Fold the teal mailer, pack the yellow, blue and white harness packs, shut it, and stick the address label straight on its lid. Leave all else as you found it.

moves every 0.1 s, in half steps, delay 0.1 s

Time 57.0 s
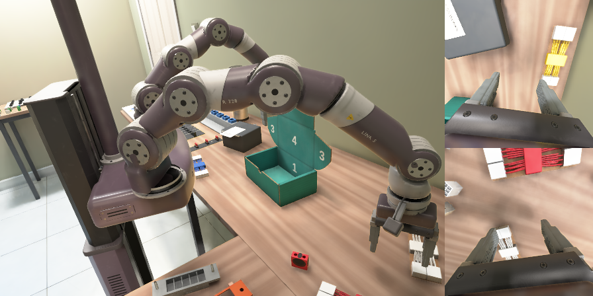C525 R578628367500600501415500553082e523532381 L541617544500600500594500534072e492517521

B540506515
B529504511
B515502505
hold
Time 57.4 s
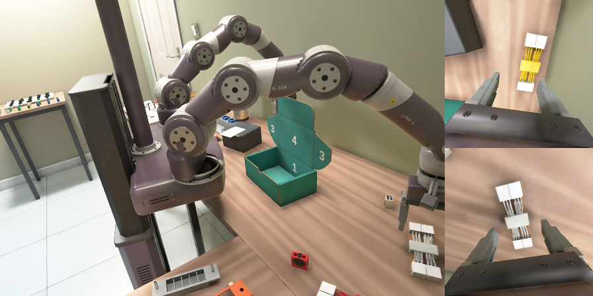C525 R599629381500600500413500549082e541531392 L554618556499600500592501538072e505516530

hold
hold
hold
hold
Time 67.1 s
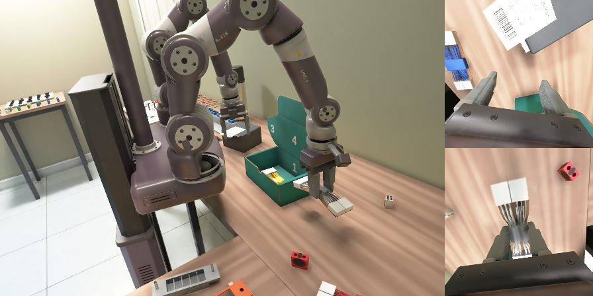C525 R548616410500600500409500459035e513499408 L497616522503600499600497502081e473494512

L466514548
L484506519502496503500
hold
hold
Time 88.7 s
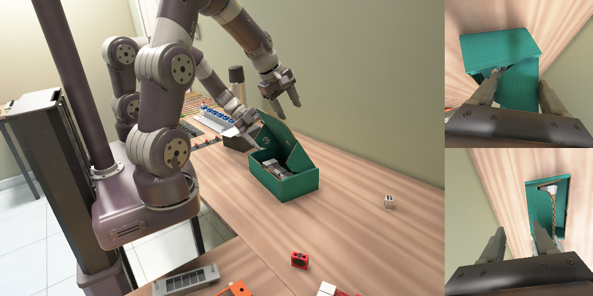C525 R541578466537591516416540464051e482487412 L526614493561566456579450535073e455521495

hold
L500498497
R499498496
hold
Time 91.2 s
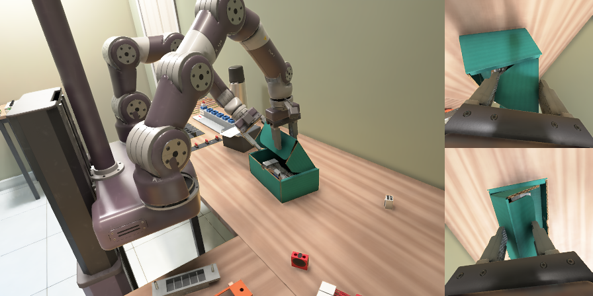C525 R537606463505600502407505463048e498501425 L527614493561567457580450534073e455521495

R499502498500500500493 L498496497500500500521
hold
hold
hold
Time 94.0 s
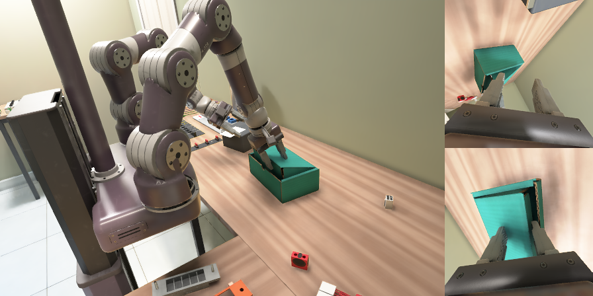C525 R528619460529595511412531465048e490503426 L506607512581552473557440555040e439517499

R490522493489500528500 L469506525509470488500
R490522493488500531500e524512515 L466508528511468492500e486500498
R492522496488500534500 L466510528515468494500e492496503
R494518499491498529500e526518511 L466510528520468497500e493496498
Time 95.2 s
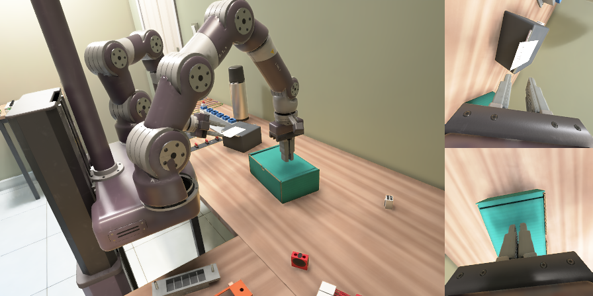C525 R538615456499600500407499463000e502506425 L483614530576548543528415545030e434517498

R528494491 L468520521527488523500e523512510
Re503502500 L477520512520492520500e523514510
hold
L497500500
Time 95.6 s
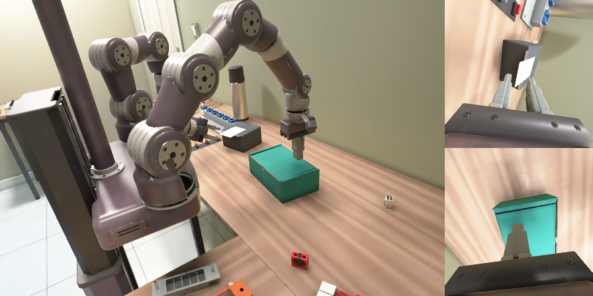C525 R544614455500600500407500463000e506507423 L477618534565551556538414533030e438519500

hold
hold
L532512513502498499500e537514513
Re500500500 L560524527502496499500e561528515
L559528529500496500500
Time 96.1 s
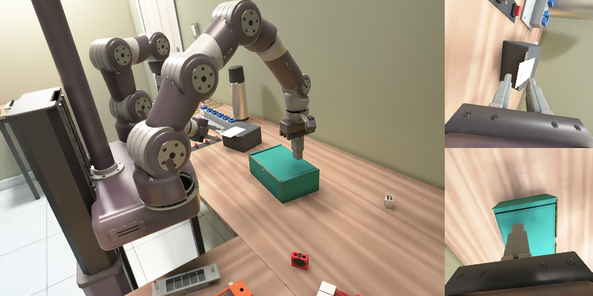C525 R544614455500600500407500463000e506507423 L480618536565550557537413533030e441521501

L537520523
L516510511
hold
hold
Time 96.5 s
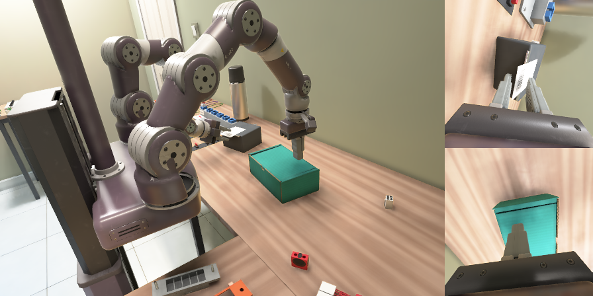C525 R544614455500600500407500463000e505507423 L489623541564550558537413534030e448525503

L499498498500500500470
hold
hold
hold
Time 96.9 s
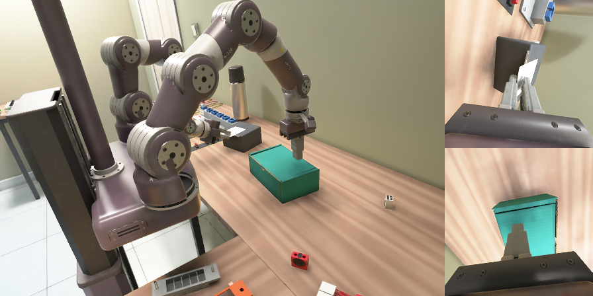C525 R544614455500600500407500463000e506507423 L489623541564550558537413533007e448525503

L498506497
L495474496
R500498500 L498434494
Re500500500 L504406482e481410464
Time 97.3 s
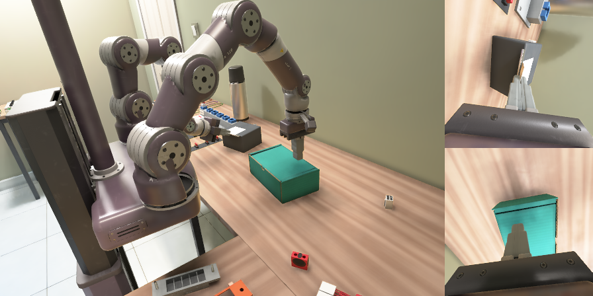C525 R544614455500600500407500463000e506507423 L489620541564549559536413533000e447523502

Re500502500 L511410464e498418464
Re500504500 L531444442500506500500e519448461
Re500506500 L552480422500512500500e541480462
L558498410500514500500e547498455
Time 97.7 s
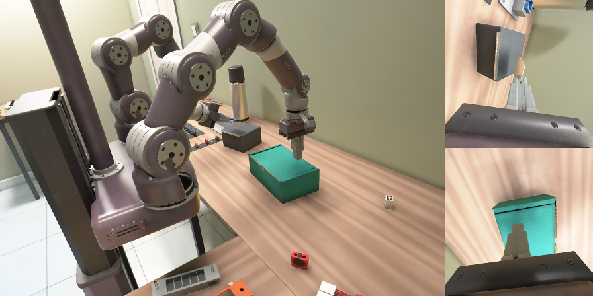C525 R543613454500600500407500463000e505507423 L492604534565550557537413533000e446507494

L555502407500516500500e539502449
L554500405500516500500e533504443
L553500403499516498500e529504441
L553500403499516498500e526506441
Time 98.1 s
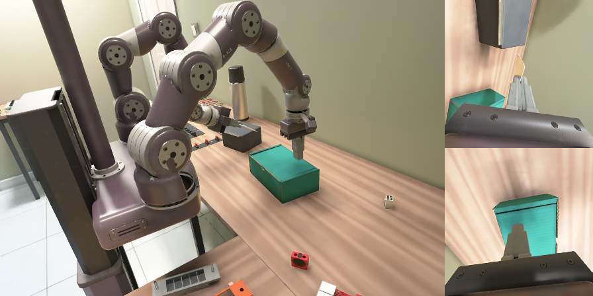C525 R544614455500600500407500463000e505507423 L504604516570550551541414529000e454506483

L554502405500516500500e524506442
L555502407500516500500
L554502405500516500500
L554502405500516500500
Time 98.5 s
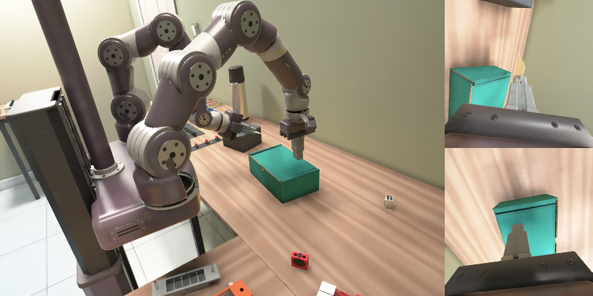C525 R544614455500600500407500463000e505507423 L515604497575550544544413525000e460507471

L552502406499516498500
L552502406499516498500
L549504411500514500500
L530504443500510500500
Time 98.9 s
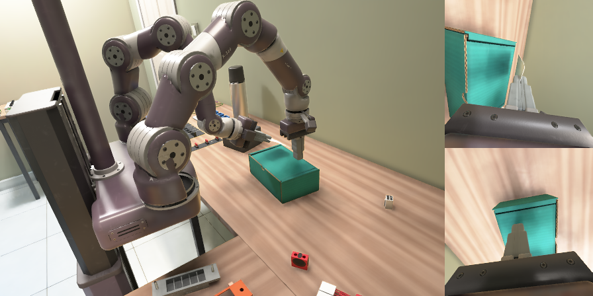C525 R544614454500600500407500463000e505507423 L527605478579550536545413520000e464510460

L510500477
L499498496
hold
hold
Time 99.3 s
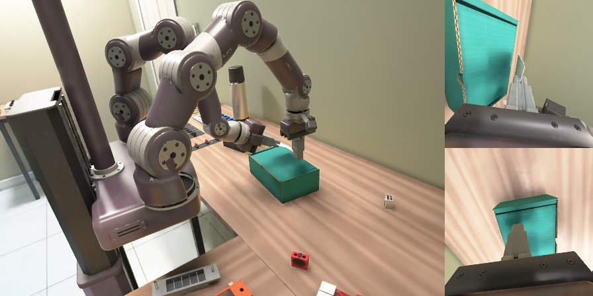C525 R544614454500600500407500463000e505507423 L531606470580550532546413518000e465511457

hold
hold
L496498501
hold
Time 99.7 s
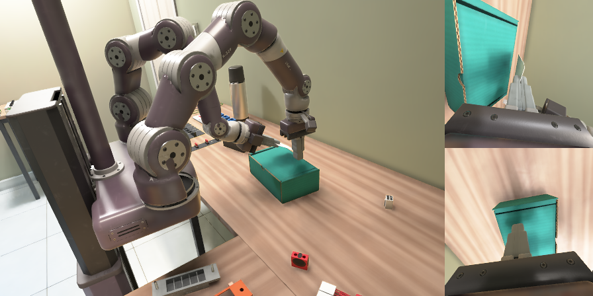C525 R544614454500600500407500463000e505507423 L531606470581550532546413518000e465511457

hold
hold
R491500522 L496520498
R485504544 L492540496
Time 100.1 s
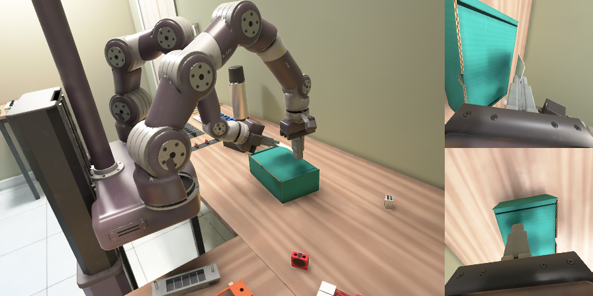C525 R544614455500600500407500463000e505507423 L531606470581550532546413518000e465511457

R482506553 L486544495
R482506553 L484536495
R483506550 L484532495
R483512545500502500500 L488528494
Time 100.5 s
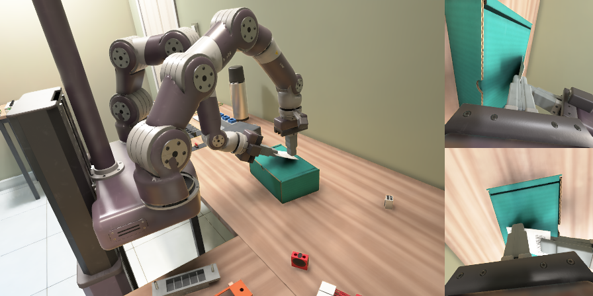C525 R541615466500600500407500463000e504511429 L528615470581550532546413518000e468518455

R488528531 L491526494
R493540518 L493522498
R496540505 L496514498
R498530501502500499500 L497504500498500501515
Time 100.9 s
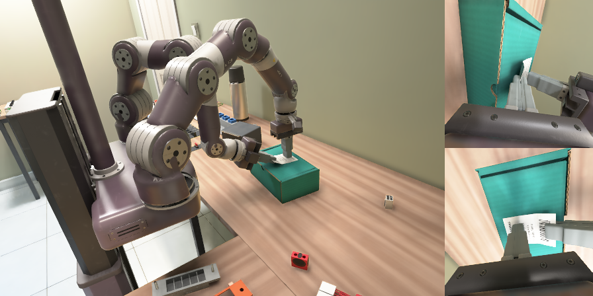C525 R539622472500600499407499463000e504516434 L527620469581550532546413518000e471523453

R499514498
hold
hold
L494502499
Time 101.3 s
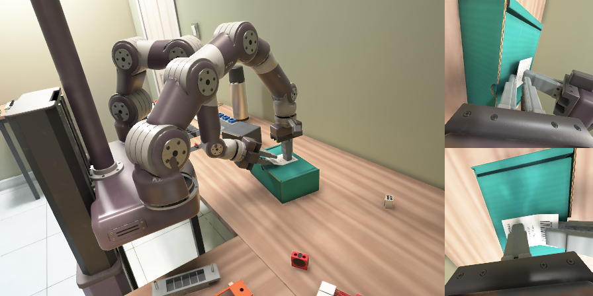C525 R539623472500600500407500463000e505518435 L527620469581550532546413518014e471523453

L484498495
R499506498 L470490490
R493494498 L450468493
R482480493 L437446502500500500535
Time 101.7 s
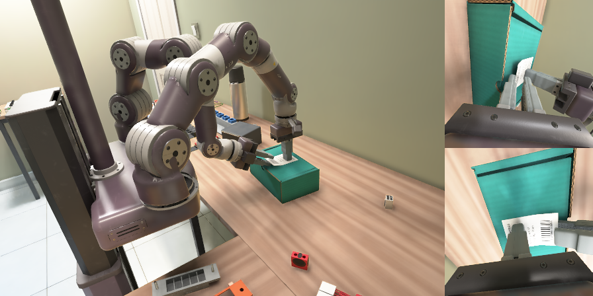C525 R539623472500600500407500463000e504518435 L523619468580550532547414519015e469522452

R459470485 L438440531
R440476477 L447444559
R450500480 L457448579
R473524490 L463454587
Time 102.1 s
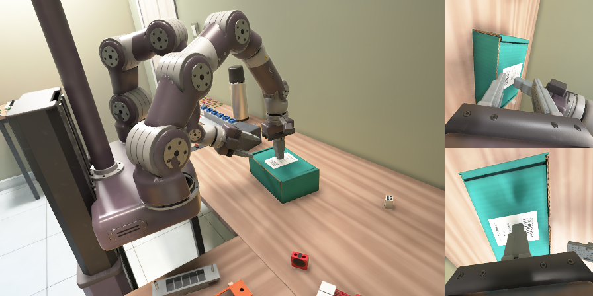C525 R530619468501600500407501463000e500511432 L511607476581550531547414519050e460511457

R490530497 L469460593
R496522498e502510503 L472466596e474468582
L472470596
R498498497 L474474589
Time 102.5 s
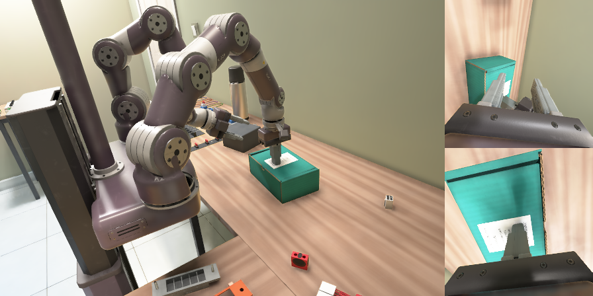C525 R528624468500600500407500463000e499513433 L505599495580551531547414519050e453502474

R498462491 L483482558
R499424478500500500540 L491492522
R502418446500500500540 L497496500
R506438414500500500540
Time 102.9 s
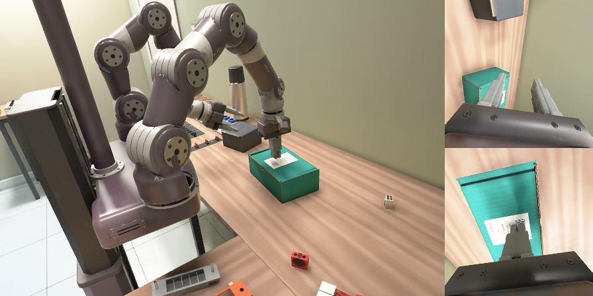C525 R528614465501600500407501463018e497508430 L502597505581550531547414519050e448499484

R506456398500500500517
R508464394
R507466392
R506470398
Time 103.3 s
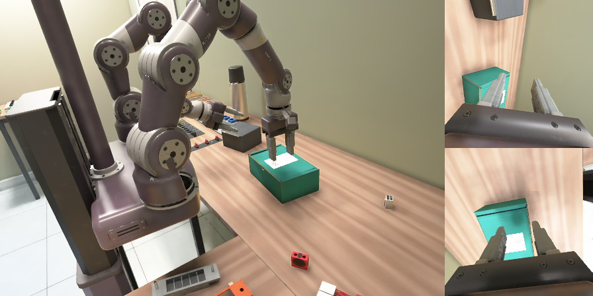C525 R530606445501600501407501463050e495497416 L502597505580550532547414519050e448499484

R501480434 L499498498502500499500
R500492473
hold
hold
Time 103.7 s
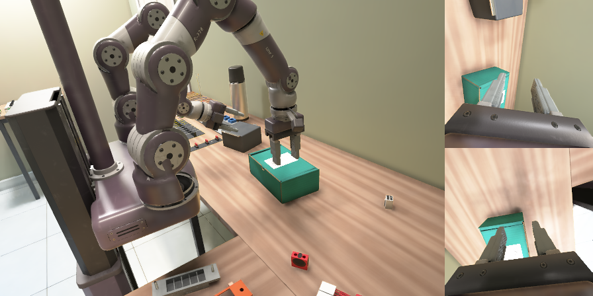C525 R531602433500600501407501463050e493492408 L502597505581550532546413518050e448499484

hold
L496498498
R496496498
hold
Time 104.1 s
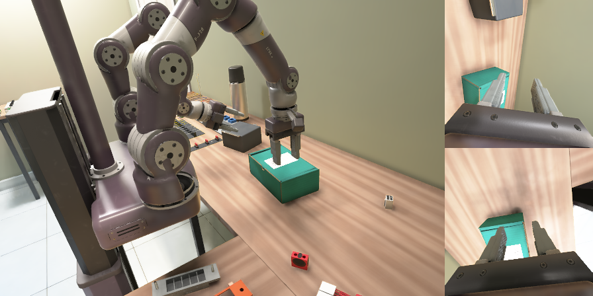C525 R531602434500600500407500463050e493492408 L502597505581550532546413518050e448499484

hold
hold
hold
hold
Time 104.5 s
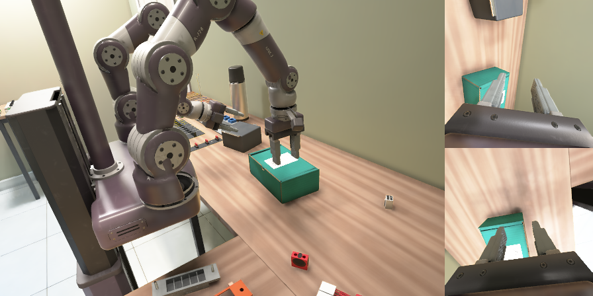C525 R531602434500600500407500463050e492492408 L502597505581550532546413518050e448499484

hold
hold
hold
hold
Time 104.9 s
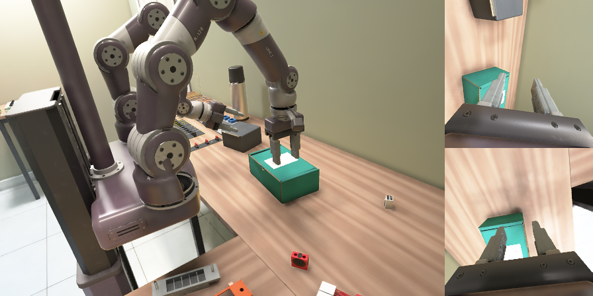C525 R531602434500600500407500463050e492492408 L502597505581550532546413518050e448499484

done
